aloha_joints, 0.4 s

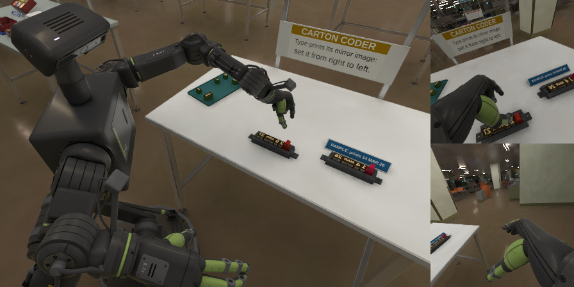R joints -31 61 88 138 79 -86 75, 320 -426 264, 63 37 -68, 65 -73 20, 96, tips 15 -12 123, 21 106 124, 4 106 125, -13 107 122, -28 104 102. L joints 101 15 -95 80 58 -85 120, 632 41 130, 29 -26 -92, -69 -73 -1, 29, tips 15 -16 125, 15 -77 125, 7 -43 74, -10 -40 66, -21 -39 60. Torso joints 337. Base. Camera 309 -611 705, 7 71 -70, 99 -13 -3
[1.758, 0.263, -1.659, 1.388, 1.005, -1.487, 2.102, 0.30, 0.015, -0.016, 0.125, 0.015, -0.077, 0.125, 0.007, -0.043, 0.074, -0.010, -0.040, 0.066, -0.021, -0.039, 0.060, -0.548, 1.064, 1.544, 2.415, 1.377, -1.499, 1.311, 1.00, 0.015, -0.012, 0.123, 0.021, 0.106, 0.124, 0.004, 0.106, 0.125, -0.013, 0.107, 0.122, -0.028, 0.104, 0.102, 0.337, 0.000, 0.000, 0.000]

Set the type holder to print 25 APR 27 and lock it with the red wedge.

done
